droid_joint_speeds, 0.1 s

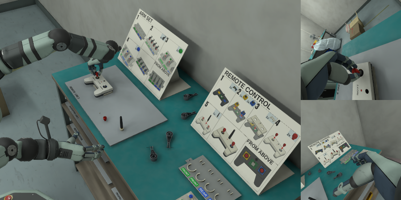R joints 144 58 45 134 28 28 34, 511 -129 263, 41 82 -40, 86 -50 -13, 81, tips 13 -10 103, 18 89 104, 3 90 105, -11 90 102. L joints 112 16 -16 61 53 -71 88, 436 501 65, -1 -1 -100, 94 -35 0, 10, tips 13 -27 104, 21 -49 106, 5 -48 106, -8 -34 52. Torso joints 687. Base. Camera 715 -875 1099, -1 75 -66, 100 1 0

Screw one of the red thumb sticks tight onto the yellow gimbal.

[0.00, 0.01, 0.00, 0.00, -0.01, 0.00, -0.01, 0.00, 0.000, 0.000, 0.000, 0.000, 0.000, 0.000, 0.000, 0.000, 0.000, 0.000, 0.000, 0.000, 0.62, -0.02, 0.18, 1.15, -0.36, 1.49, -0.56, 1.00, 0.000, 0.000, 0.000, 0.000, 0.000, 0.000, 0.000, 0.000, 0.000, 0.000, 0.000, 0.000, 0.000, 0.000, 0.000, 0.00]
